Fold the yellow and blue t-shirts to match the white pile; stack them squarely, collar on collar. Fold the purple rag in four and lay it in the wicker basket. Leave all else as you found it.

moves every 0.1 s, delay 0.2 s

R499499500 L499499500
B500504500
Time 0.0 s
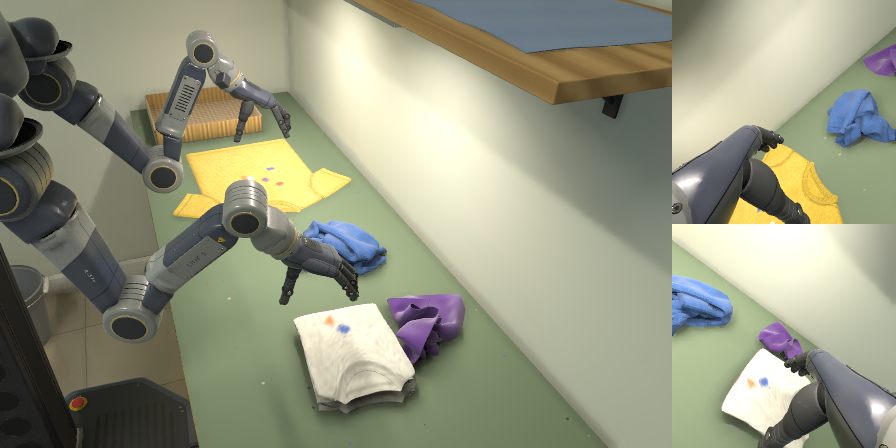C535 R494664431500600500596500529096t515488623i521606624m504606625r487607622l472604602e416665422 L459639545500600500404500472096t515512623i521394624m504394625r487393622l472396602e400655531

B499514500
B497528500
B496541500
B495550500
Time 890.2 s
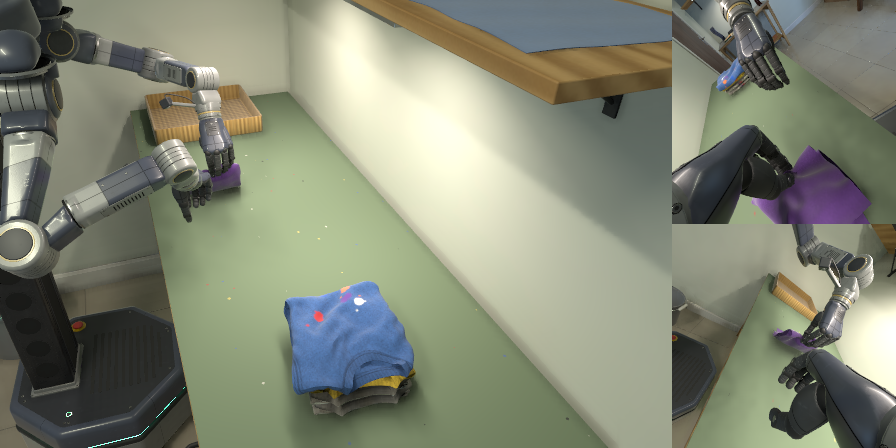C535 R418672513499599511490489599036t514521624i521573626m504573625r488573621l472575609e365647440 L422675567496599510465490593000t513463625i517448626m505449626r487453622l472451609e369630647

hold
hold
L499496502
L498492504
L497487507500499500500
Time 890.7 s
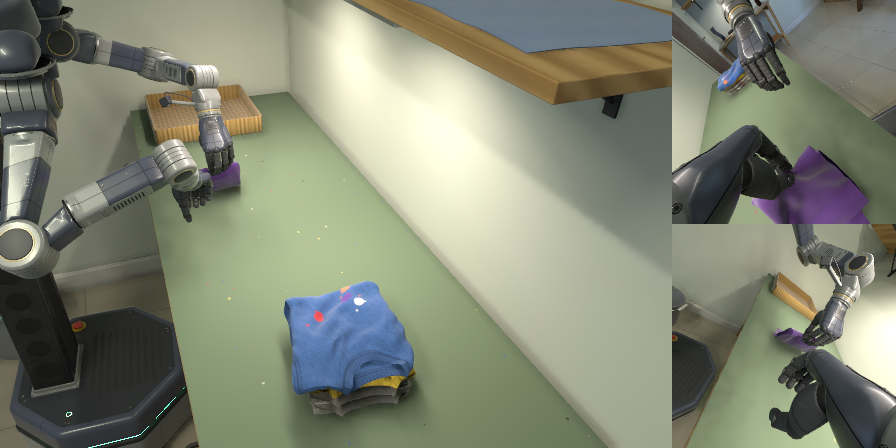C535 R418672513499599511490489599036t514521624i521573626m504573625r488573621l472575609e365647440 L422674567496599510465490593000t513463625i517448626m505449626r487453622l472451609e369629647

L496483509
L496482510500499500500
L495482511500499500500e496489508
L495481512500499500500
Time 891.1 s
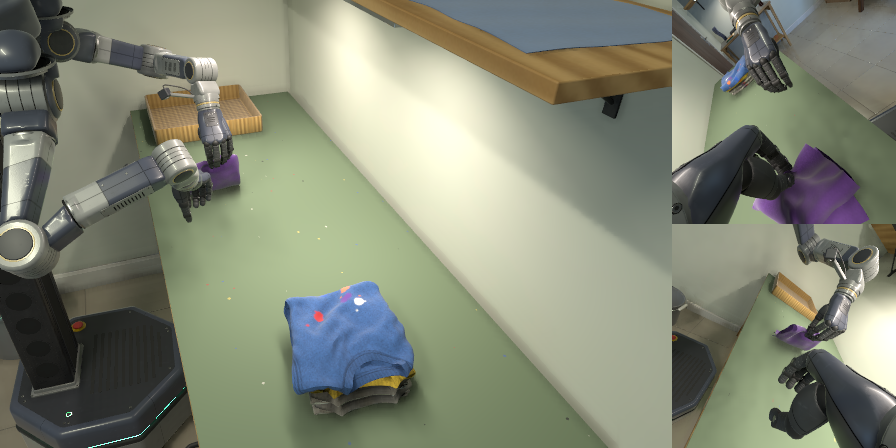C535 R418672513499599511490489599036t514521624i521573626m504573625r488573621l472575609e365647440 L421668570496599510464490593000t513463625i517448626m505449626r487453622l472451609e367627649

L495481513
L494482513500499500500
L494481515
L494480515500496500500
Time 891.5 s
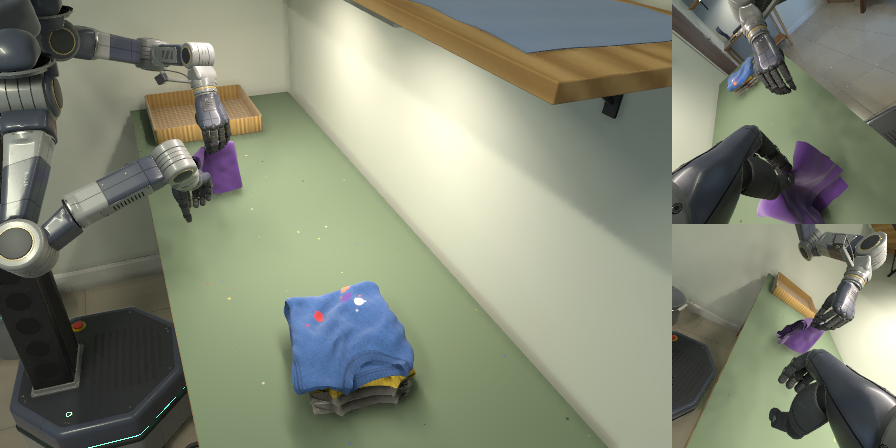C535 R418672513499599511490489599036t514521624i521573626m504573625r488573621l472575609e365647440 L419660575496599510462490592000t513463625i517448626m505449626r487453622l472451609e365623653

L494479516500493500500
L493477518499492500500e488488512
L492475520499492499500
L491475521499492499500
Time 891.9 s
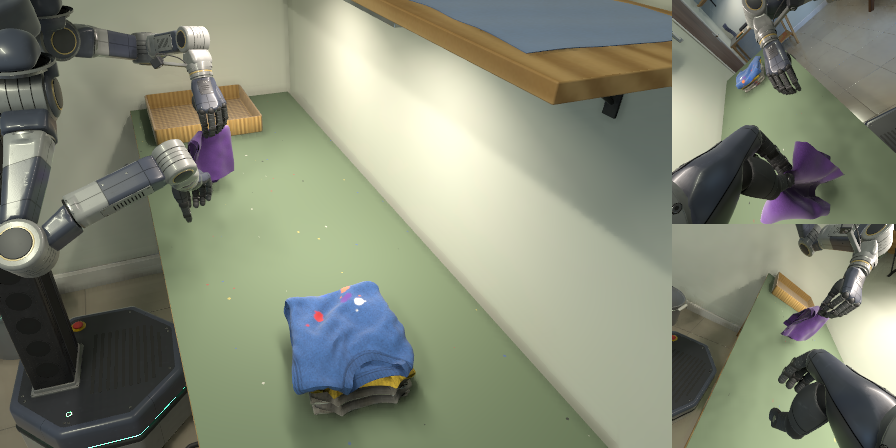C535 R418672513499599511490489599036t514521624i521573626m504573625r488573621l472575609e365647440 L417651582496600509455490589000t513463625i517448626m505449626r487453622l472451609e360619658

L491476522499492500500
R499499500 L491479523499491500500
L490482523500491500500
L490487524500491500500
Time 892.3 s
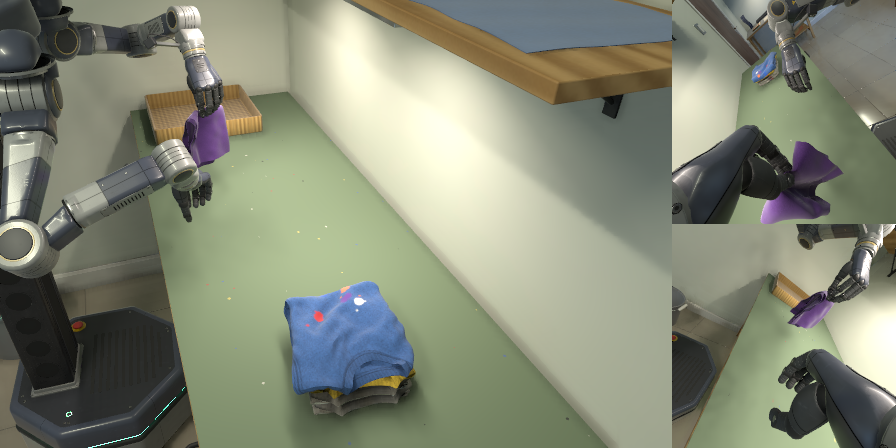C535 R418672513499599511490489599036t514521624i521573626m504573625r488573621l472575609e365647440 L413640592496600506444492583000t513463625i517448626m505449626r487453622l472451609e352616663

L490492524499491500500e476498508
L490494525499490499500
L489496527500488499500
L488497528500488500500
